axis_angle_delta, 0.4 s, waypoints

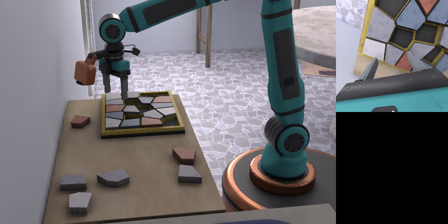R 703 100 865, 0 -1 -100, -70 71 0, 80. Camera 548 1505 1423, -2 -91 -41, -100 2 -1

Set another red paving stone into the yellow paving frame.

position: 6.9 7.5 -0.1; rotation: 0.01 0.00 1.00 47.9; gripper: 8.1
